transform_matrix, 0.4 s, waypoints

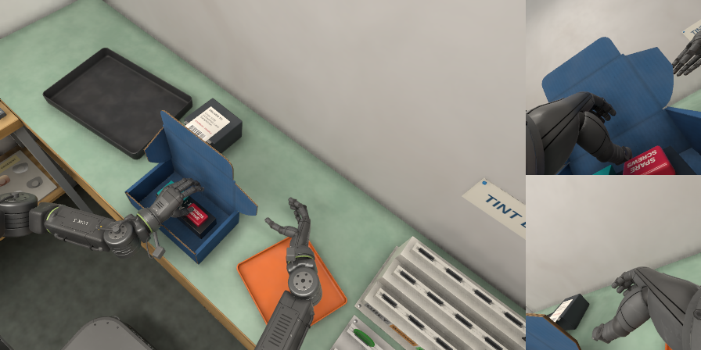R 681 -269 149, 19 94 -27, 98 -20 0, 67, tips 13 0 104, 18 79 105, 3 79 105, -11 80 102, -23 80 90. L 589 -64 107, 74 -22 -63, -66 -4 -75, 55, tips 13 -5 104, 18 -73 105, 3 -73 105, -10 -74 102, -23 -75 92. Base. Camera 318 -401 981, 44 24 -87, 59 -81 7
right matrix: 0.059 0.979 0.193 0.681 0.268 -0.202 0.942 -0.269 0.962 -0.004 -0.275 0.149; gripper: 0.067; thumb: 0.013 0.000 0.104; index: 0.018 0.079 0.105; middle: 0.003 0.079 0.105; ring: -0.011 0.080 0.102; little: -0.023 0.080 0.090
left matrix: -0.139 -0.657 0.741 0.589 -0.975 -0.040 -0.218 -0.064 0.173 -0.753 -0.635 0.107; gripper: 0.055; thumb: 0.013 -0.005 0.104; index: 0.018 -0.073 0.105; middle: 0.003 -0.073 0.105; ring: -0.010 -0.074 0.102; little: -0.023 -0.075 0.092
base: 0.000 0.000 0.000

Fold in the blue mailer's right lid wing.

right matrix: 0.060 0.978 0.198 0.691 0.269 -0.207 0.941 -0.270 0.961 -0.003 -0.276 0.146; thumb: 0.013 -0.001 0.104; index: 0.018 0.080 0.105; middle: 0.003 0.080 0.105; little: -0.023 0.081 0.089
left matrix: -0.140 -0.656 0.742 0.588 -0.975 -0.040 -0.219 -0.065 0.173 -0.754 -0.634 0.107; middle: 0.003 -0.074 0.104
